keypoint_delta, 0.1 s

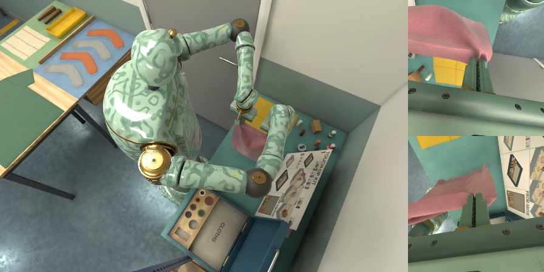R 247 946 442, 2 100 3, 81 1 -59, 3. L 125 945 535, 2 100 3, -81 0 59, 3. Base. Camera 1288, -5 90 44, 100 6 0

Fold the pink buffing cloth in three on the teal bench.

R487488486510499516514499506 L500489501508498516511498506 B500500500
